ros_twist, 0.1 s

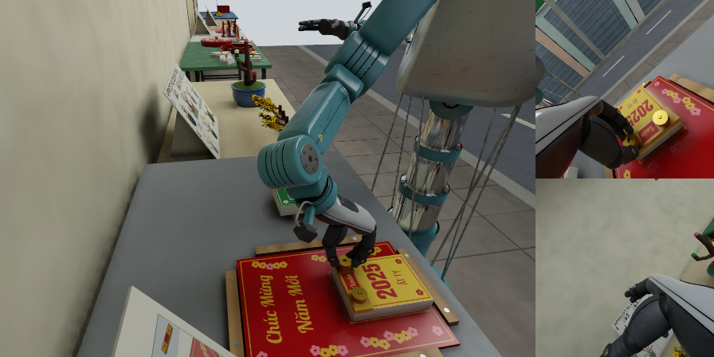R 464 -95 340, 7 100 3, 100 -7 1, 96, tips 15 -12 123, 21 106 124, 4 106 125. L 66 567 59, 0 0 -100, 70 71 0, 17, tips 15 -31 124, 23 -63 125, 6 -62 125. Base. Camera -23 948 459, 46 -71 -54, -84 -55 0

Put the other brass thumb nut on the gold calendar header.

right_twist: {linear: {x: 0.000, y: 0.000, z: 0.000}, angular: {x: 0.00, y: 0.00, z: 0.00}}
right_gripper: {position: 0.096}
right_thumb: {thumb_x: 0.000, thumb_y: 0.000, thumb_z: 0.000}
right_index: {index_x: 0.000, index_y: 0.000, index_z: 0.000}
right_middle: {middle_x: 0.000, middle_y: 0.000, middle_z: 0.000}
left_twist: {linear: {x: 0.000, y: 0.000, z: 0.000}, angular: {x: 0.00, y: 0.00, z: 0.00}}
left_gripper: {position: 0.002}
left_thumb: {thumb_x: -0.013, thumb_y: -0.014, thumb_z: -0.002}
left_index: {index_x: 0.000, index_y: 0.000, index_z: 0.000}
left_middle: {middle_x: 0.000, middle_y: 0.000, middle_z: 0.000}
cmd_vel: {linear: {x: 0.000, y: 0.000}, angular: {z: 0.00}}
